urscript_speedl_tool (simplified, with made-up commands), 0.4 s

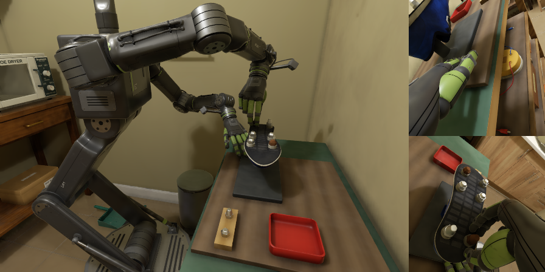R 165 232 696, 0 100 0, -42 0 -91, 26, tips 15 26 125, 24 67 126, 6 68 126, -10 40 65, -22 40 58. L 106 404 805, 4 99 -15, -26 16 95, 29, tips 56 -104 74, 26 -141 100, 5 -154 101, -18 -145 97, -40 -123 85. Base. Camera 400, -1 38 93, 100 2 0

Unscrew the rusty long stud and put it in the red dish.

right: speedl(in_tool([0.001, 0.001, 0.004, -0.01, 0.00, 0.24]), a=5)
right: rq_move(186)
right: set_thumb([0.000, 0.000, 0.000])
right: set_index([0.000, 0.000, 0.000])
right: set_middle([0.000, 0.000, 0.000])
right: set_ring([0.000, 0.000, 0.000])
right: set_little([0.002, -0.002, 0.004])
left: speedl(in_tool([0.000, 0.000, 0.000, 0.00, 0.00, 0.00]), a=5)
left: rq_move(218)
left: set_thumb([0.000, 0.000, 0.000])
left: set_index([0.000, 0.000, 0.000])
left: set_middle([0.000, 0.000, 0.000])
left: set_ring([0.000, 0.000, 0.000])
left: set_little([0.000, 0.000, 0.000])
set_base([0.000, 0.000, 0.000])
